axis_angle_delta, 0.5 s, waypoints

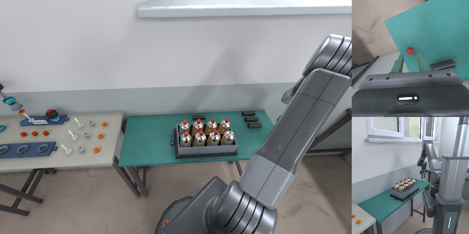R 632 43 59, 0 0 -100, -61 79 0, 36. Base. Camera -116 60 745, 43 50 -75, 76 -65 0

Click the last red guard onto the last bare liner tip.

position: 0.0 0.0 -4.4; rotation: -0.70 0.51 -0.51 0.1
base: 0.0 0.0 0.0
